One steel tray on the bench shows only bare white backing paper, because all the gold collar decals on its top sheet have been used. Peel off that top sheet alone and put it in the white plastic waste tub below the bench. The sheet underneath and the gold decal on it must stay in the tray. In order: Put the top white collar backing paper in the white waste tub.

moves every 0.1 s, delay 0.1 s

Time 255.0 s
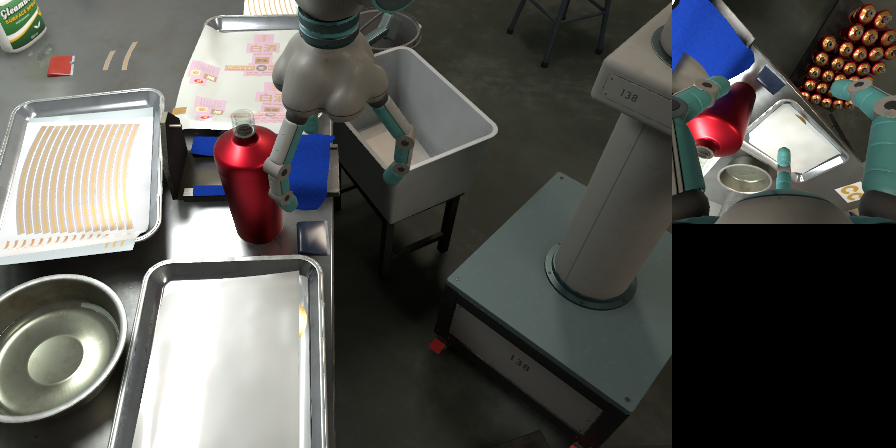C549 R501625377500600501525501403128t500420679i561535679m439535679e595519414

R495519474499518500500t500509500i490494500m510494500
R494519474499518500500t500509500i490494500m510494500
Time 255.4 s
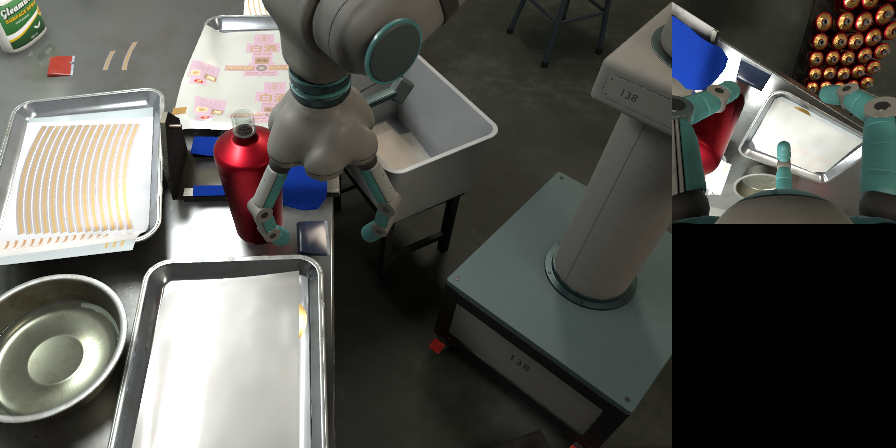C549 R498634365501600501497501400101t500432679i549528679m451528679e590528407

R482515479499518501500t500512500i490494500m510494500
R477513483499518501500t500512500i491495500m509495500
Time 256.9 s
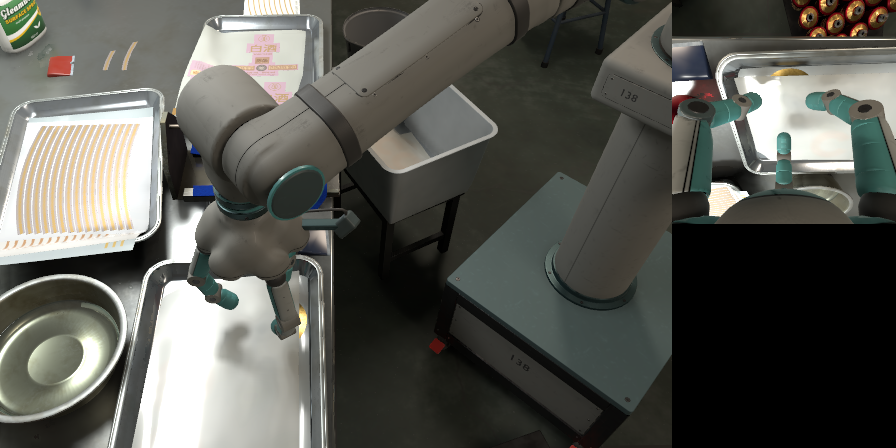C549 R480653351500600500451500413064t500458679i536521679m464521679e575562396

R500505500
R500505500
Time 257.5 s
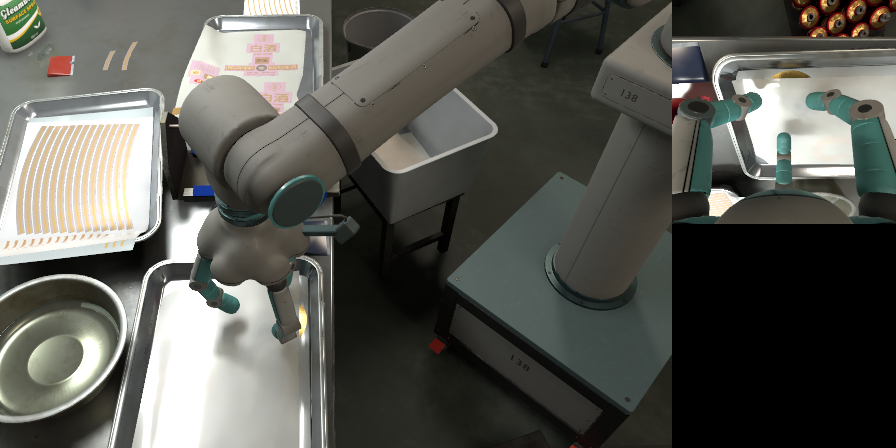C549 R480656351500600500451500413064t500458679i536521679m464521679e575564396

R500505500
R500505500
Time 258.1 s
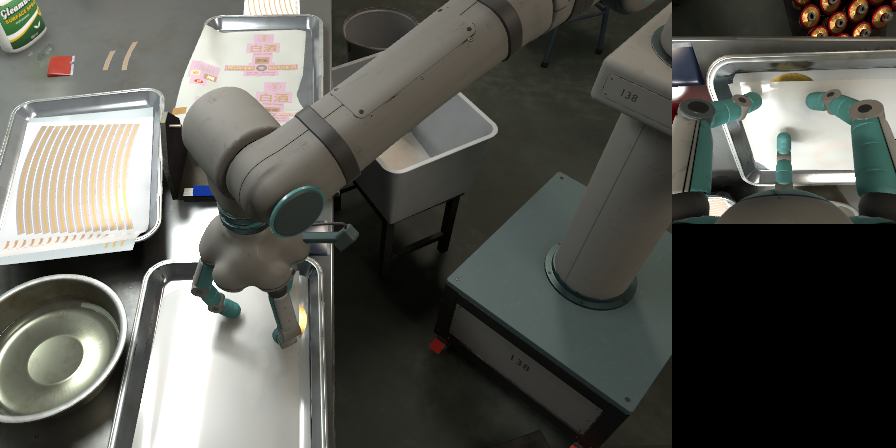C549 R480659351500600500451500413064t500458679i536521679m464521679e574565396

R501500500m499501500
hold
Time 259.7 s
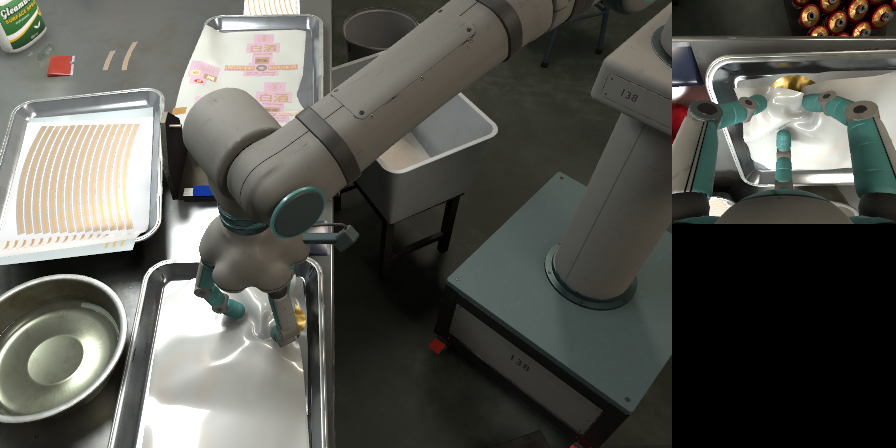C549 R480659351500600500451500413050t500466679i531518679m470517679e574565396

Rt500500499i501500499m505498500
Rt500511496i488493495m512494495
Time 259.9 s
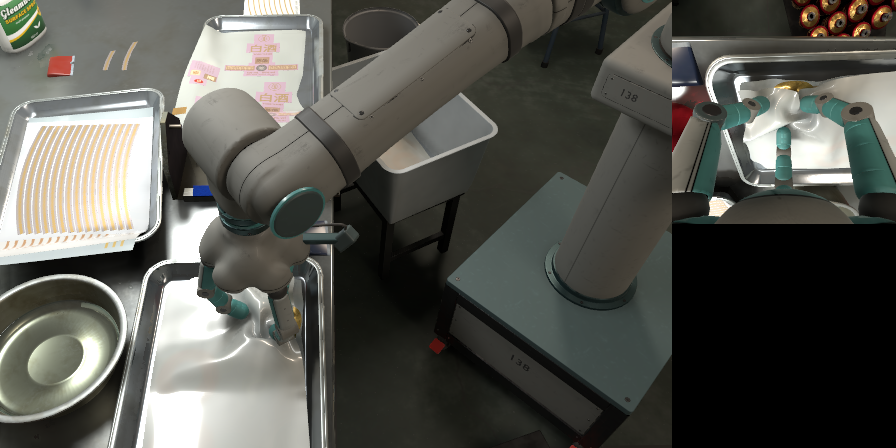C549 R480659351500600500451500413044t500468680i529517679m473515679e574565396

Rt500522491i475486487m524487487
R501503501t500528485i466480478m532482478
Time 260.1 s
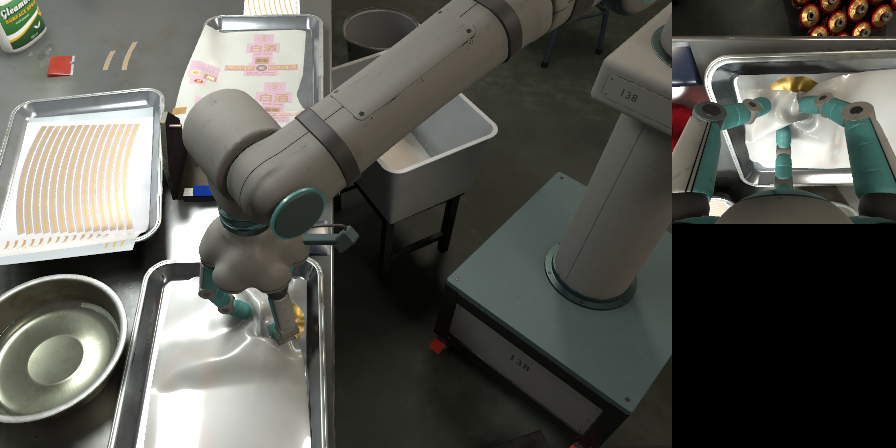C549 R480660351500600500451500413024t500480675i521513676m481508675e574565396

Rt500519490i473484482m526488483
Rt500509496i483490490m518495490
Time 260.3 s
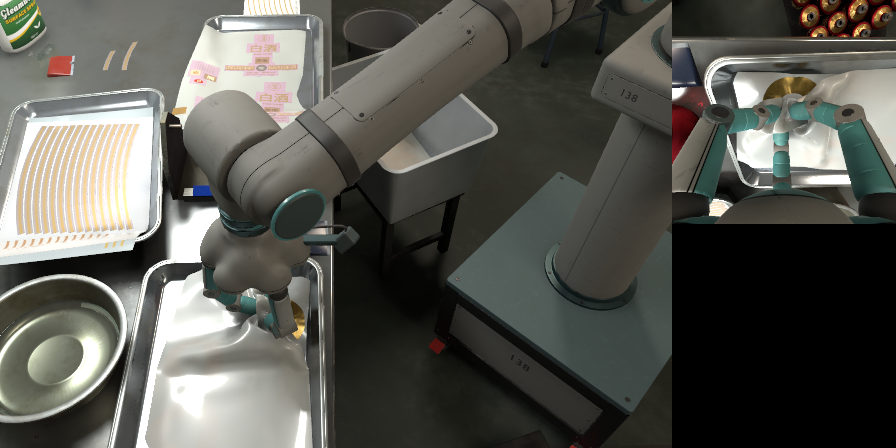C549 R480660351500600500451500413008t500488671i513508671m486503671e574565396

Rt500503500i493495497m509499496
Rt500498502i499498500m504501500
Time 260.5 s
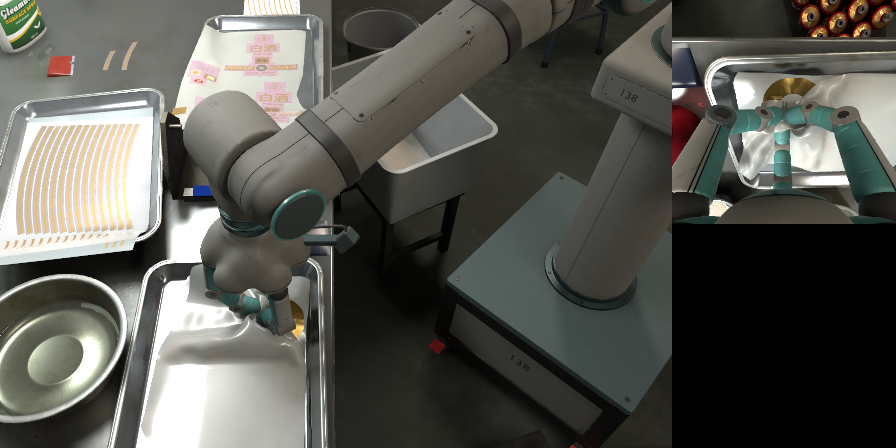C549 R480660351500600500451500413004t500489671i510507671m489504671e574565396

Rt500496503i503500502m500503502
Rt500495504i504501503m498504503
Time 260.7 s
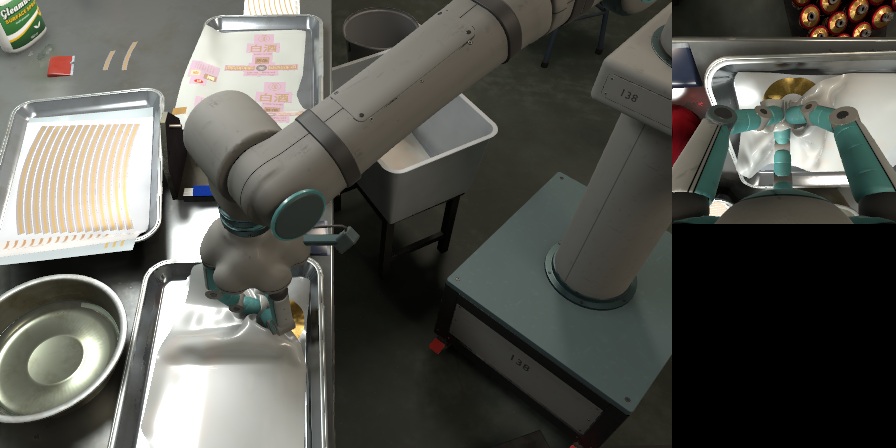C549 R480660351500600500451500413005t500488672i510507671m489504672e574565396

Rt500495504i506502504m496505504
Rt500495503i506503504m495505504
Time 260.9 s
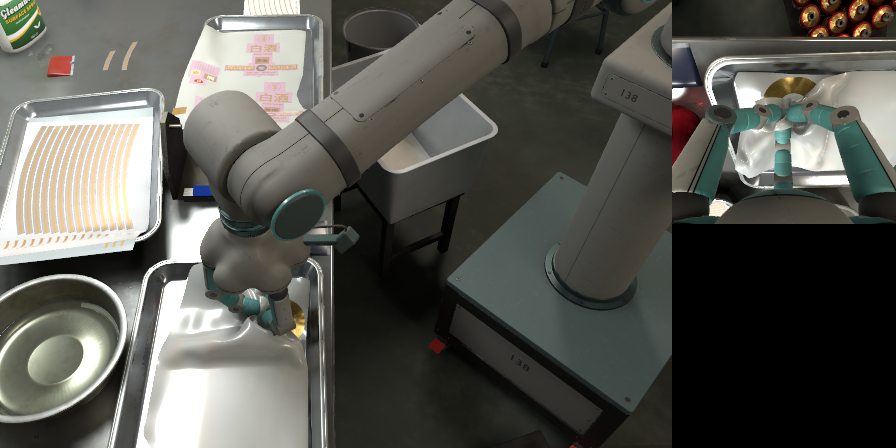C549 R480660351500600500451500413011t500484675i513508674m487506674e574565396

hold
Rt500497502i504502502
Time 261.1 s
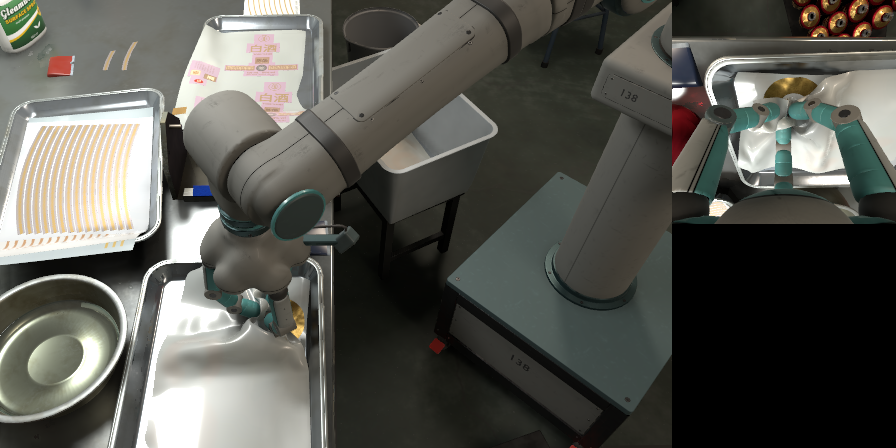C549 R480660351500600500451500413016t500483676i517509676m485508676e574565396

Rt500497502i503502502m497502502
Rt500497502i503502502m497502502
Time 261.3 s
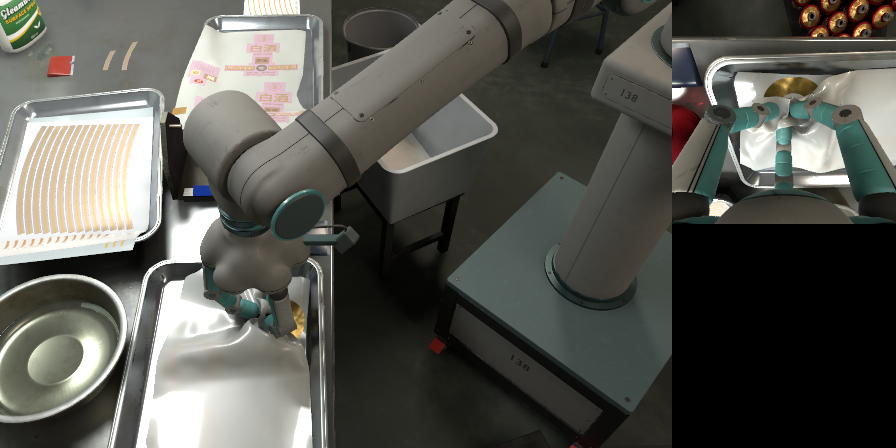C549 R480660351500600500451500413018t500482676i517510676m484509676e574565396

hold
hold
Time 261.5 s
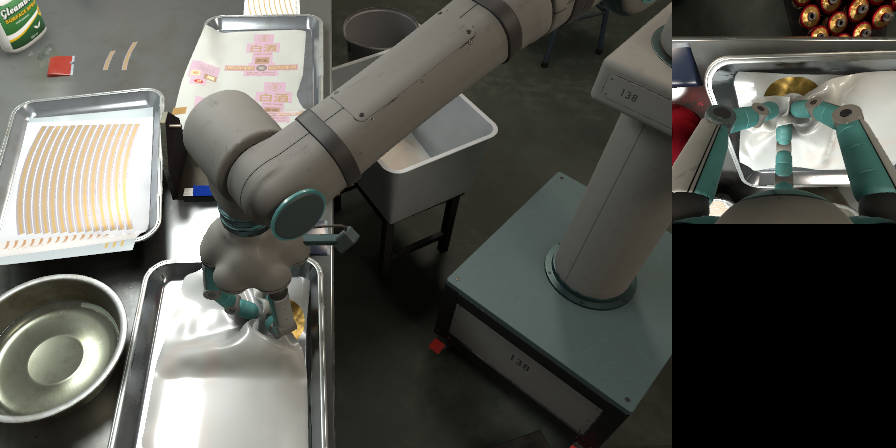C549 R480660351500600500451500413020t500482677i519510677m483510677e574565396

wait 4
Rt500497501
Rt500500501i498499499m501499499
Rt500509496i488493493m512493493
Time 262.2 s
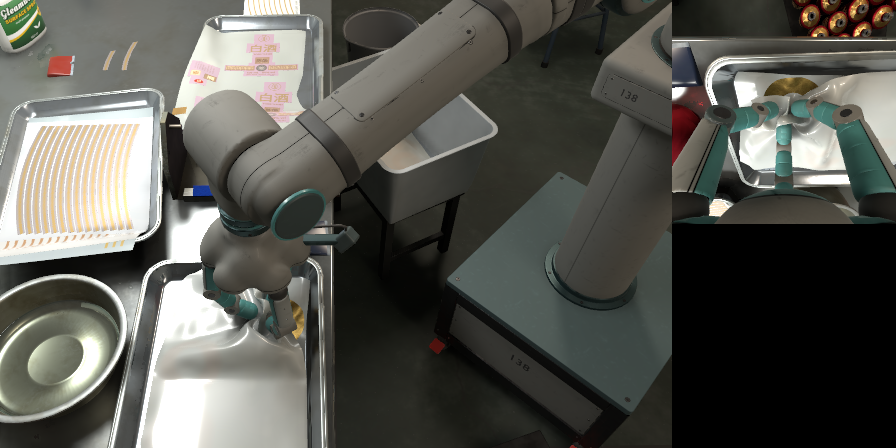C549 R480660351500600500451500413020t500481677i519510677m483510677e574565396

Rt500518490i477487485m523487485
R500501500t500522487i473485480m527485480
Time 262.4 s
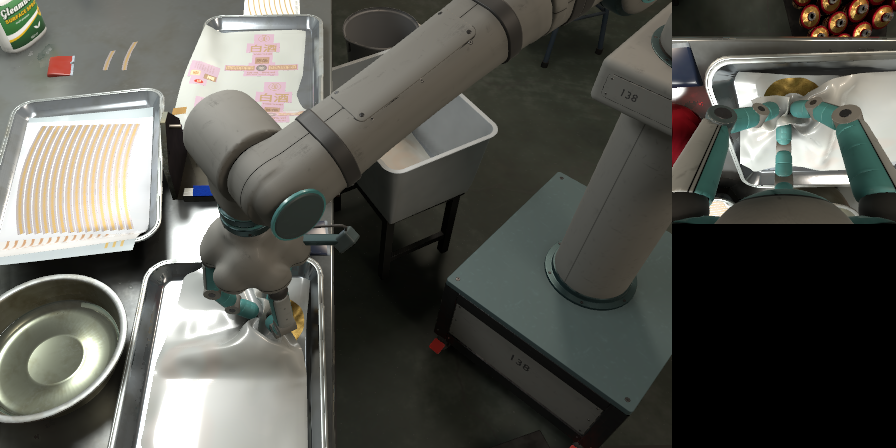C549 R480660351500600500451500413014t500484676i516509676m486508675e574565396

hold
R500500500
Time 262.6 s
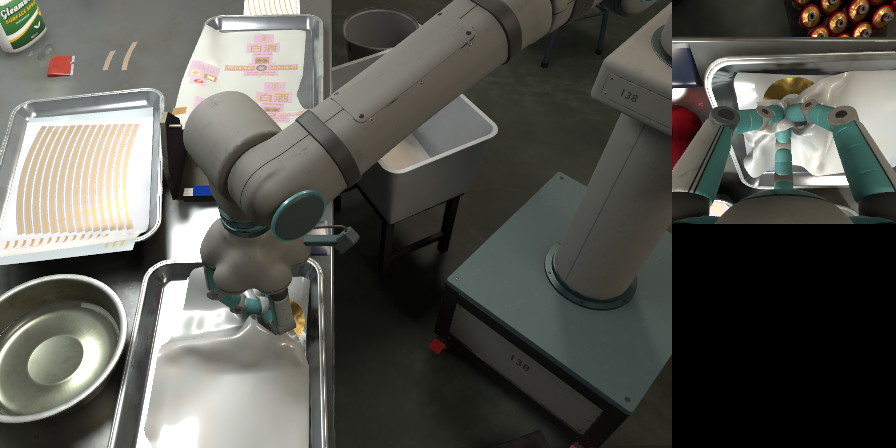C549 R480660351500600500451500413004t500489674i511506673m490505673e574566396

R500498500t500517489i477487483
R500496500
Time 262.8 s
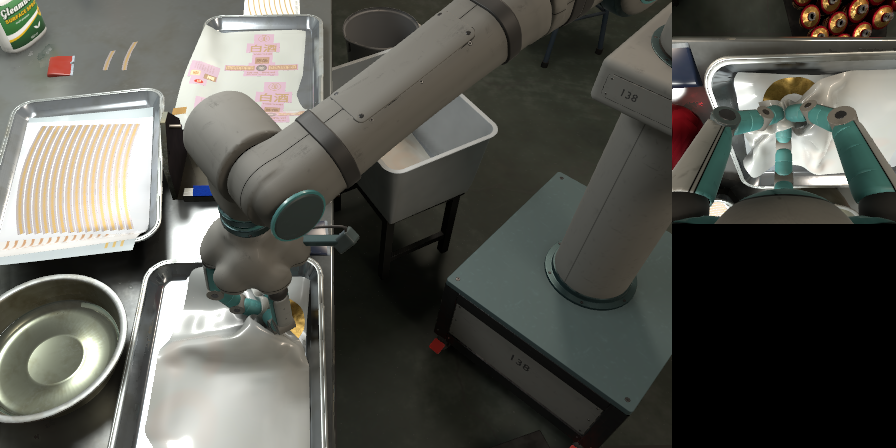C549 R480660351500600500451500413003t500489674i511506673m490505673e574566396

R500493500
R500488500
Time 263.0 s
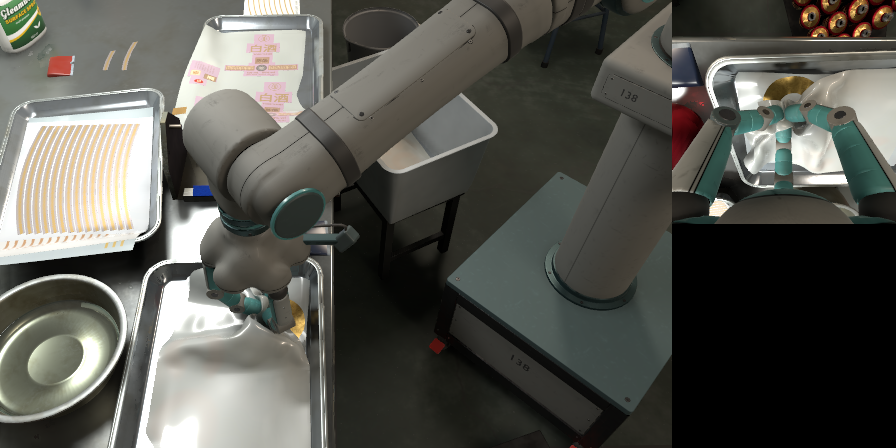C549 R480659351500600500451500413003t500489674i511505673m490505673e574565396

R500483500m523487483
R501477499
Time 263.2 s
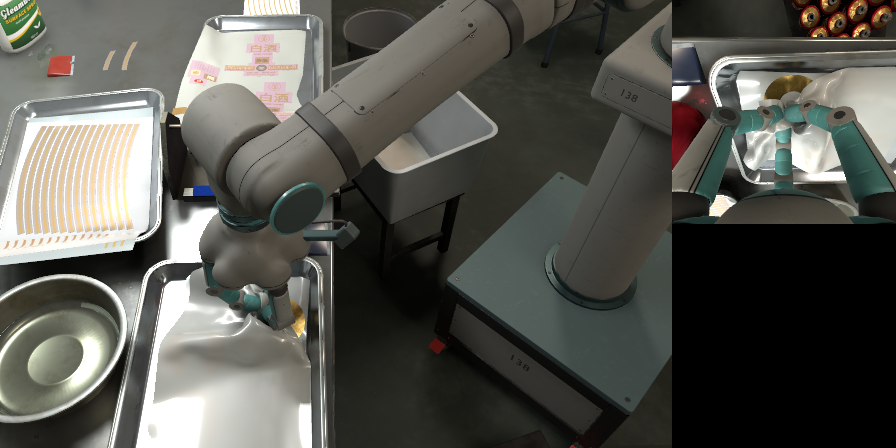C549 R480656351500600500451500413002t500489674i510505673m490505673e575563396

R502473499
R505469499t500518489i477488483m524487482
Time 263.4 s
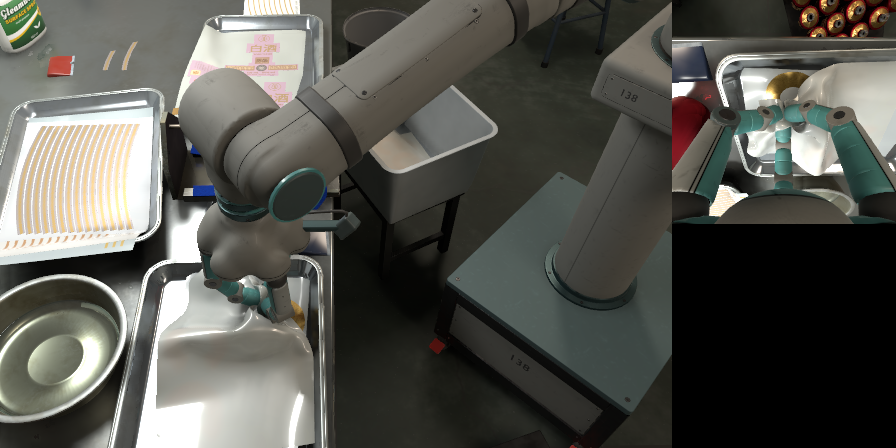C549 R480652351500600500451500413002t500489674i510505673m490505673e575561396

R508467498
R510466496t500518488
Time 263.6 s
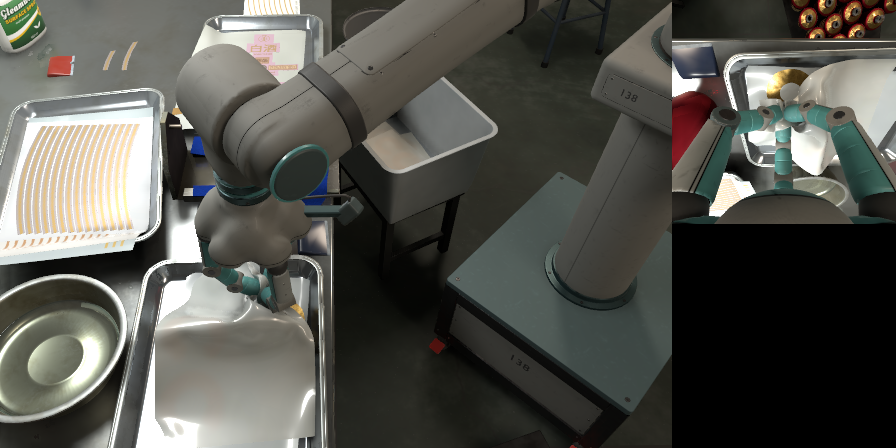C549 R481646351500600500451500413002t500489675i510505673m490505673e576557397

R512468496t500519488i477488482
R515468496
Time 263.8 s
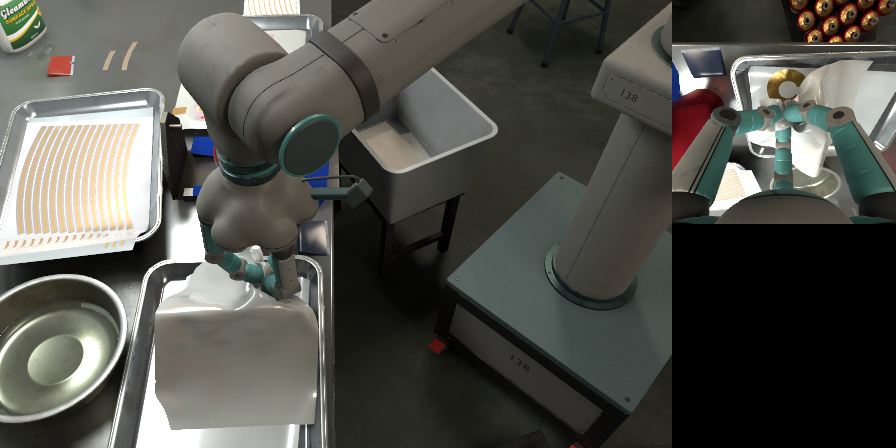C549 R483638350500600500451500413002t500489675i510505673m490505674e578551397

R516471495
R515477495
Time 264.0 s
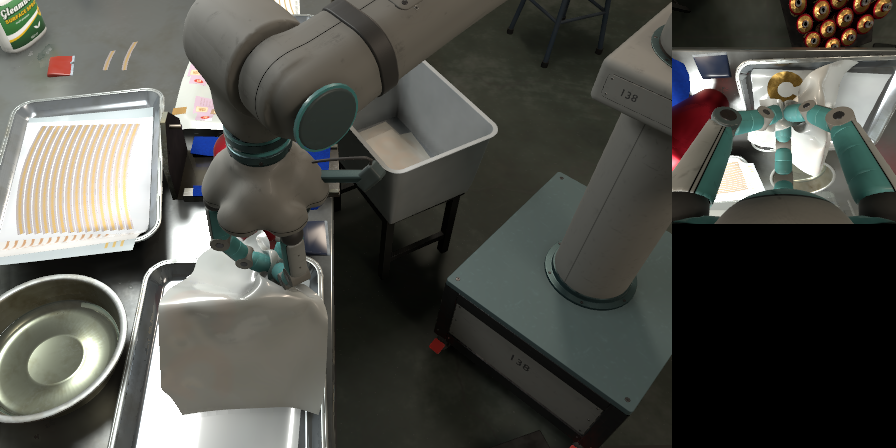C549 R486631349500600500451500413002t500489675i510505673m490505674e581546398

R511484497m525487481
R506491498i476487482
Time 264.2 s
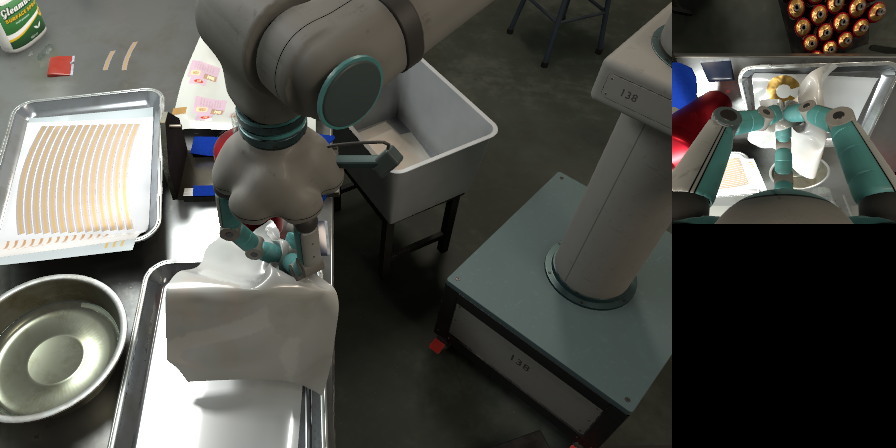C549 R490625348500600500451500413002t500489675i510505674m490505674e585540398

hold
hold
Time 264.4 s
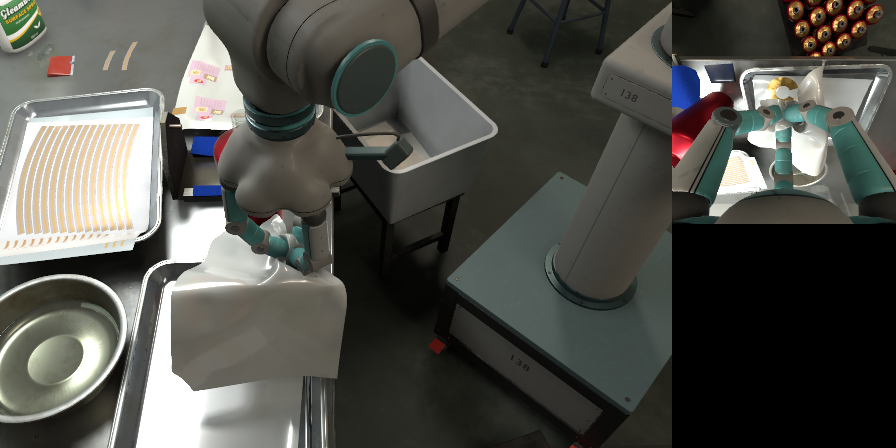C549 R491624347500600500451500413002t500489675i510505674m490505674e585539398

hold
hold
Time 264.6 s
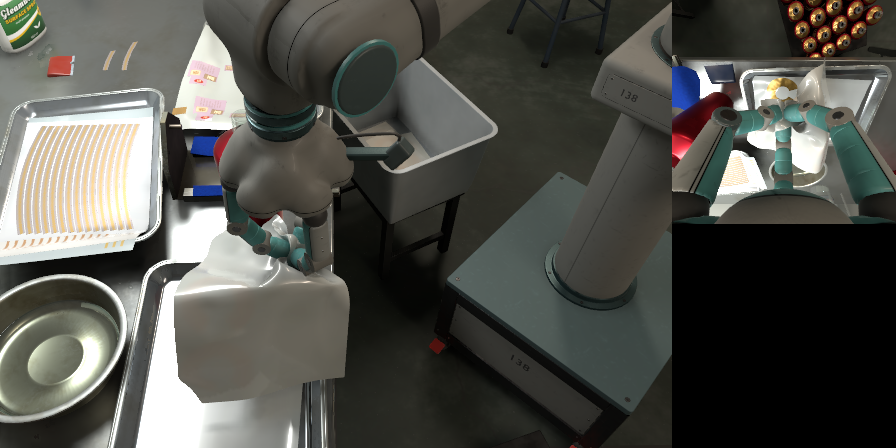C549 R491624347500600500451500413002t500489675i510505674m490505674e585540398

hold
hold
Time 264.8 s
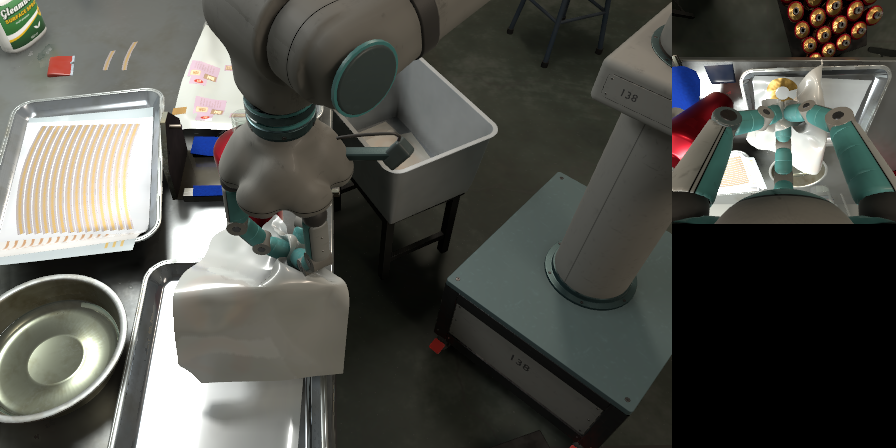C549 R491624347500600500451500413002t500489675i510505674m490505674e585540398

hold
hold
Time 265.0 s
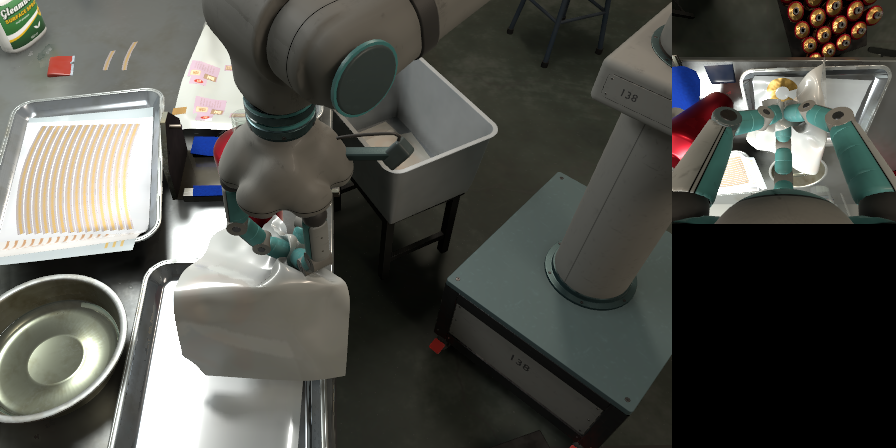C549 R491624347500600500451500413002t500489675i510505674m490505674e585540398

hold
hold
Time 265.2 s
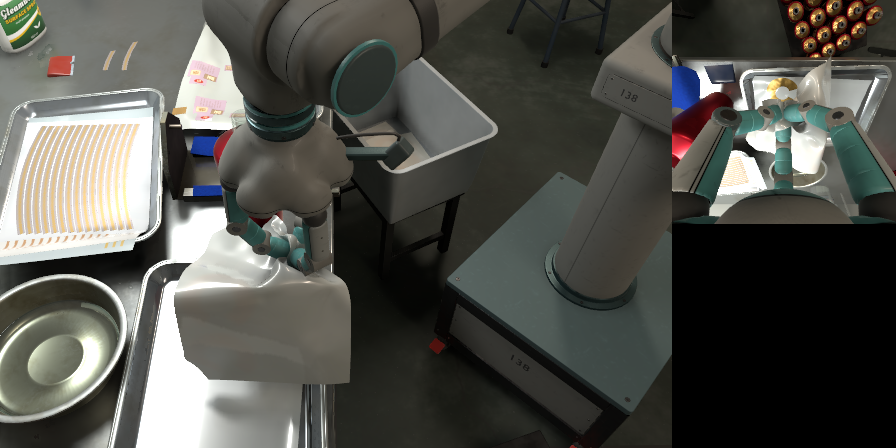C549 R491624347500600500451500413002t500489675i510505674m490505674e585540398

hold
hold
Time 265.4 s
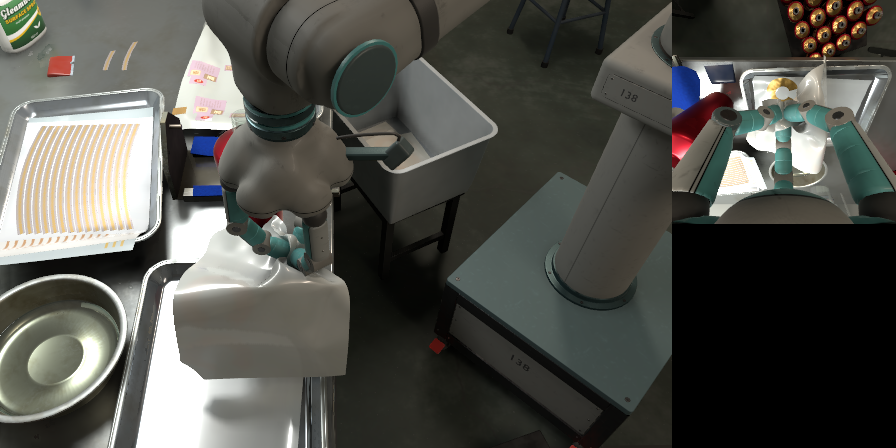C549 R491624347500600500451500413002t500489675i510505674m490505674e585540398

hold
hold
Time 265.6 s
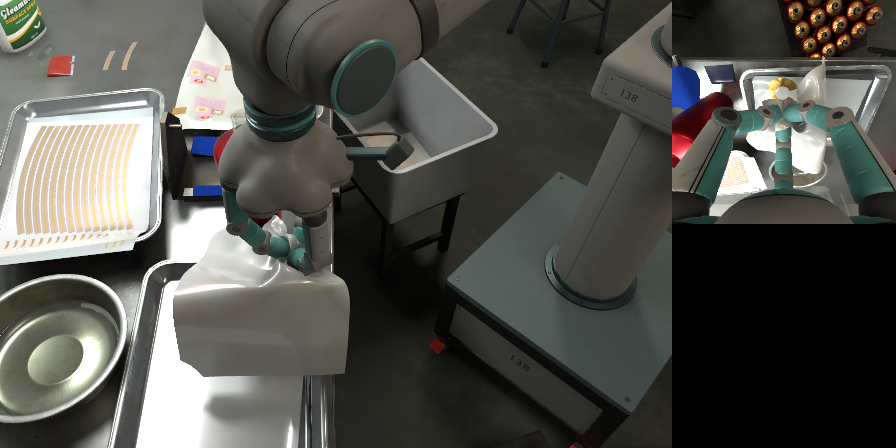C549 R491624347500600500451500413002t500489675i510505674m490505674e585540398

hold
hold
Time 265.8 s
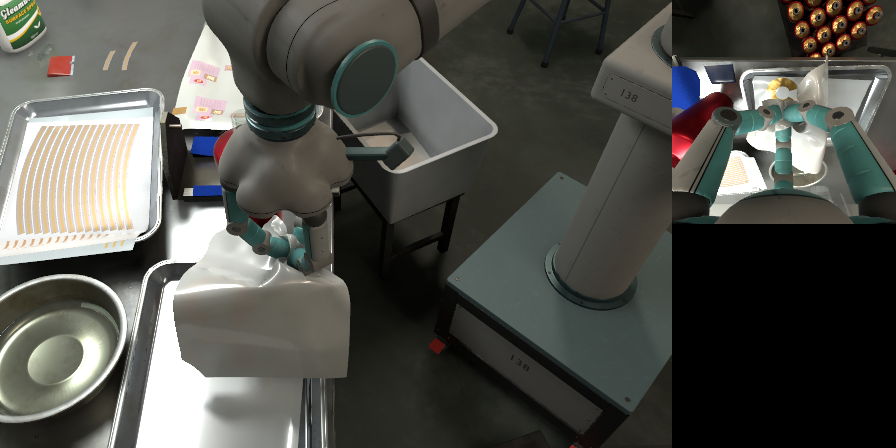C549 R491624347500600500451500413002t500489675i510505674m490505674e585540398

hold
hold
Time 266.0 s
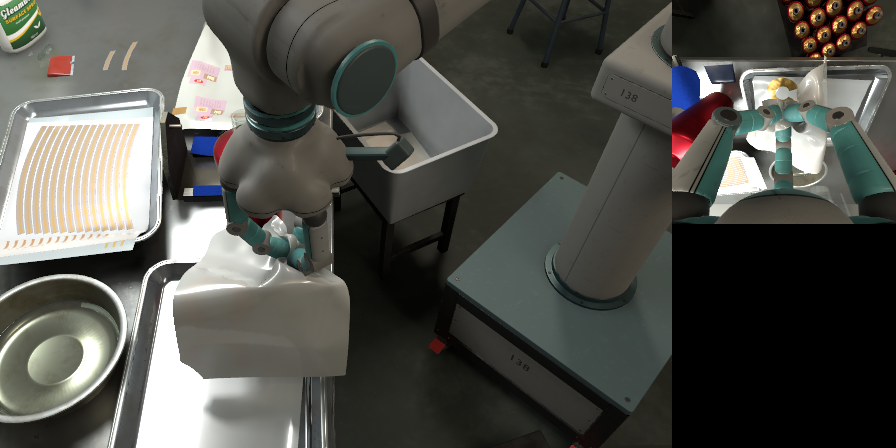C549 R491624347500600500451500413002t500489675i510505674m490505674e585540398

hold
hold
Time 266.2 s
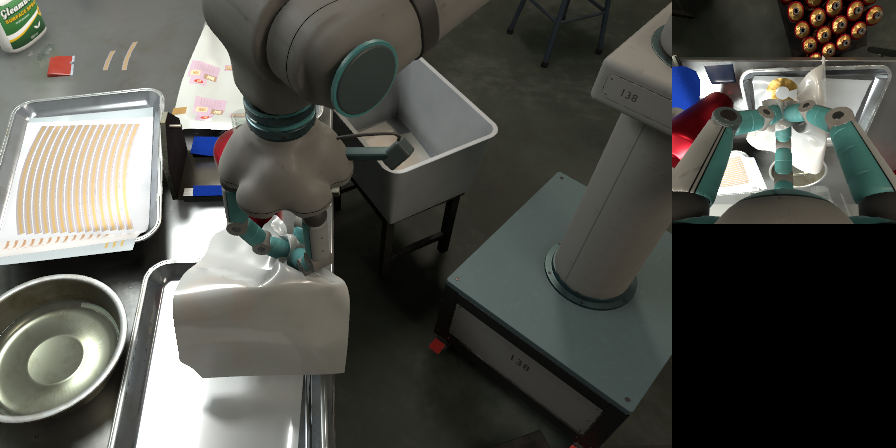C549 R491624347500600500451500413002t500489675i510505674m490505674e585540398

hold
hold
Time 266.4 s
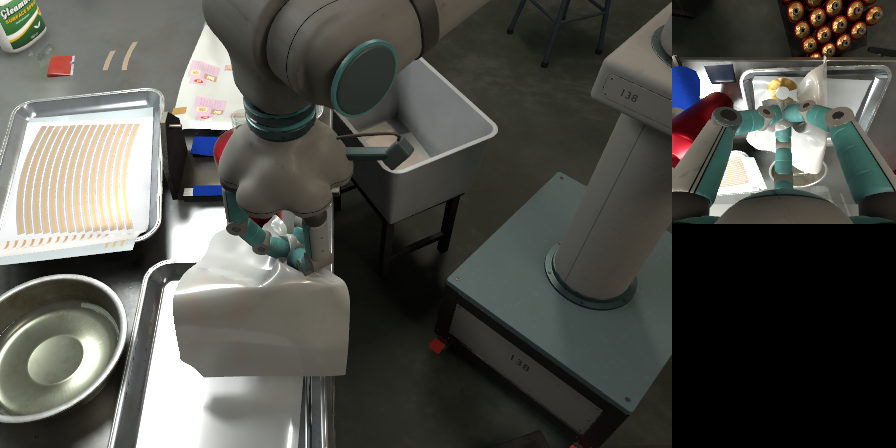C549 R491624347500600500451500413002t500489675i510505674m490505674e585540398

hold
R512495506
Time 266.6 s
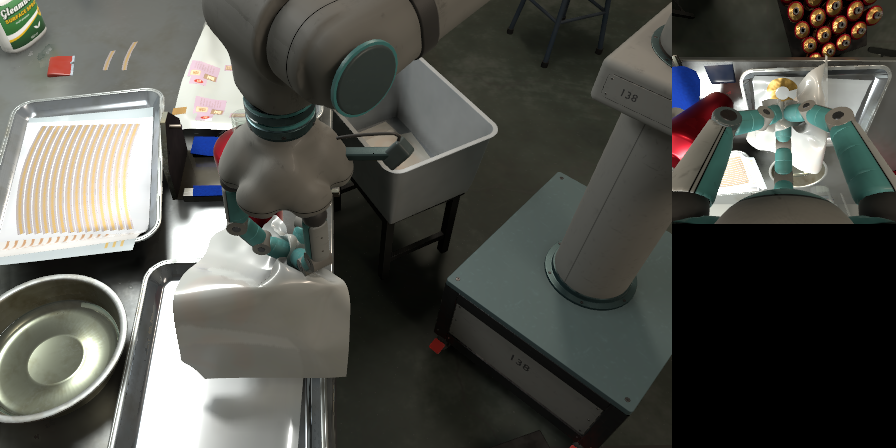C549 R491624347500600500451500413002t500489675i510505674m490505674e585540398

R525491512
R533486515
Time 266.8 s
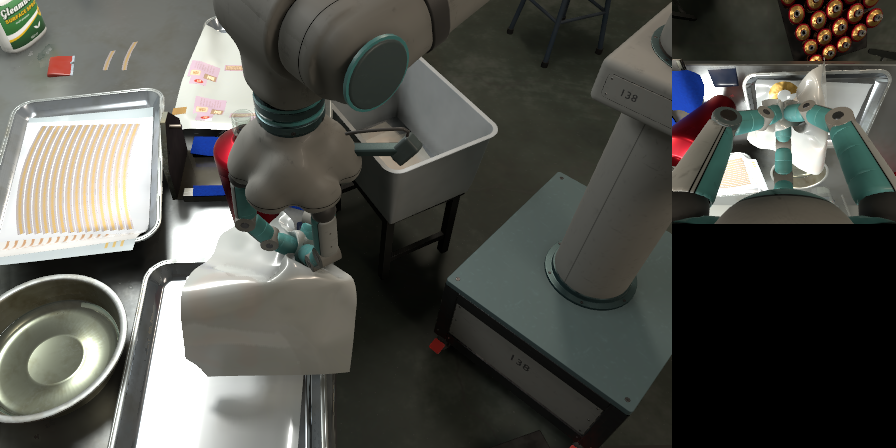C549 R495623349500600500451500413002t500489675i510505674m490505674e586537399

R538488518
R540487522
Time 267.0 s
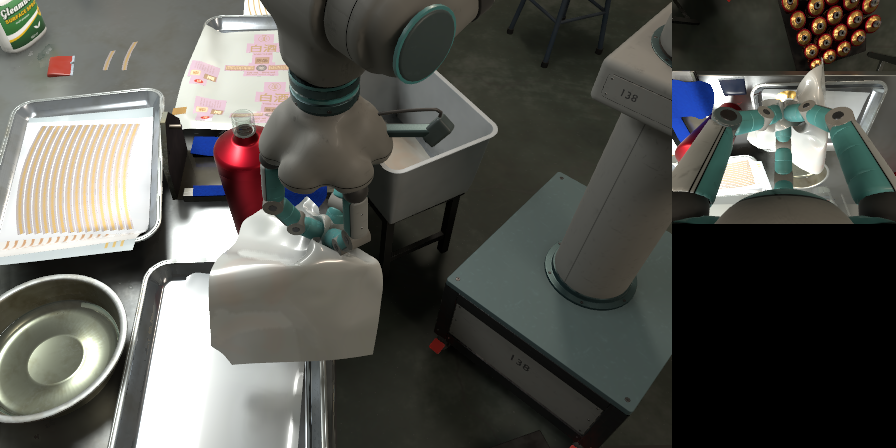C549 R505619354500600500451499413002t500489675i510505674m490505674e596523405

R541488528
R540490533
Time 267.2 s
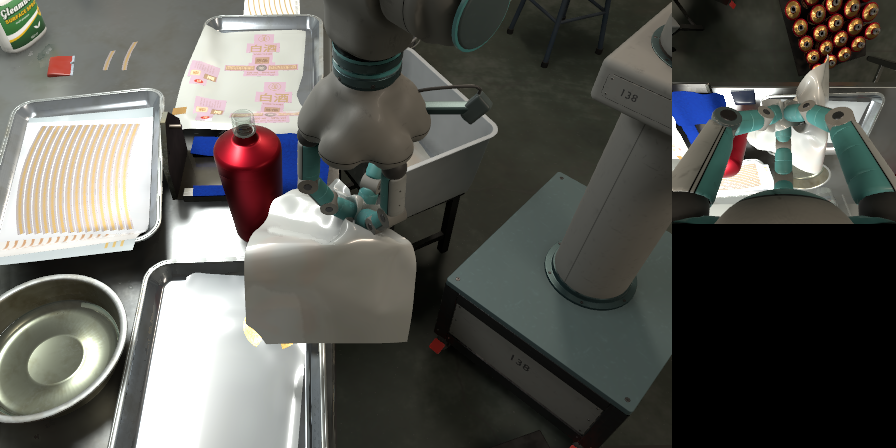C549 R512618358499600500451499413002t500489675i510505674m490505674e599519408

R538492536501499498500
R534496540
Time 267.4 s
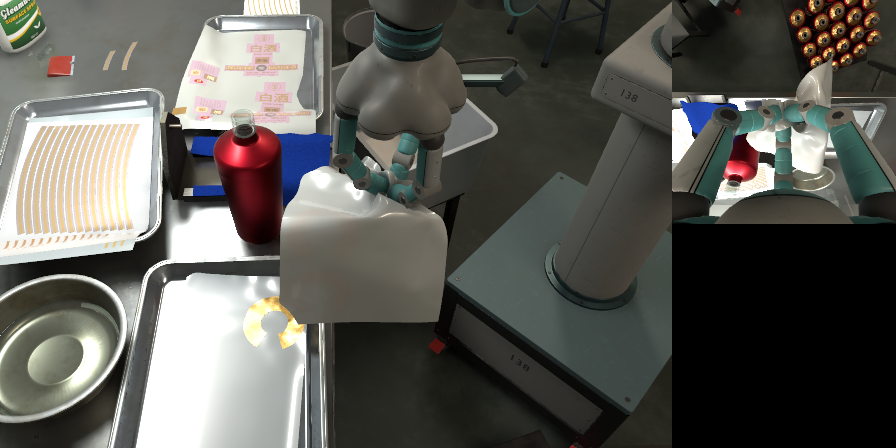C549 R522615368500600500451500413002t500489675i510505674m490505674e611508417

R531498543
R527501545
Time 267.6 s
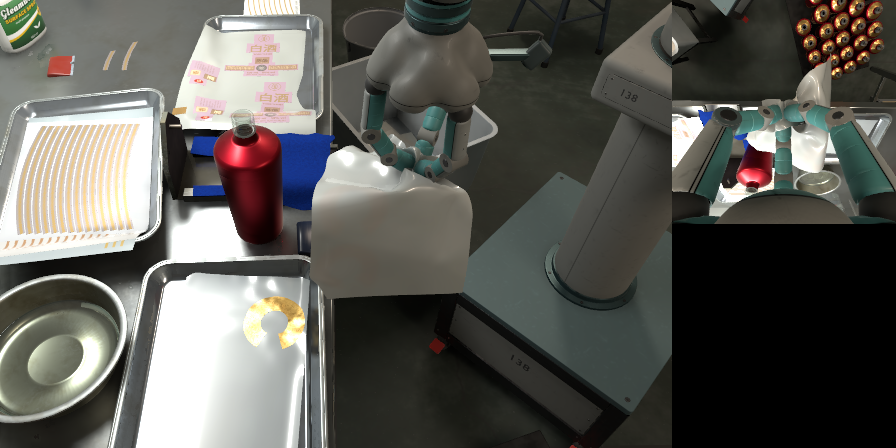C549 R529615377500600500451500413002t500489675i510505674m490505674e617503423

R524503547
R520505549501499498500
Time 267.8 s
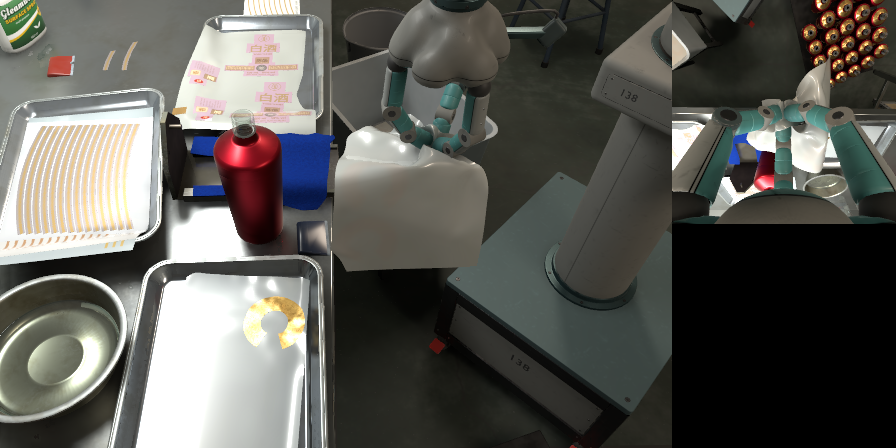C549 R534615385501600500451500413002t500489675i510505674m490505674e620502426

R517507549
R515509550
